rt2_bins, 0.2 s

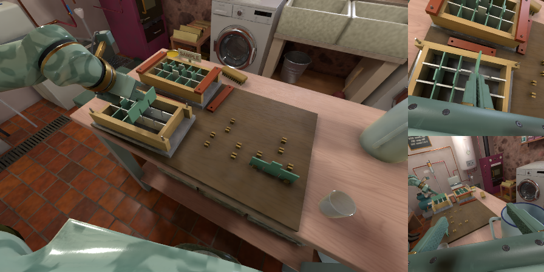R 422 -484 275, 58 80 -13, 81 -59 0, 110. L 478 283 149, 57 -11 -82, -20 -98 -1, 2. Base. Camera 154 16 462, 58 13 -81, 22 -97 0

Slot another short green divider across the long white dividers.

0 128 128 128 128 128 128 0 128 128 122 128 128 128 254 128 128 128
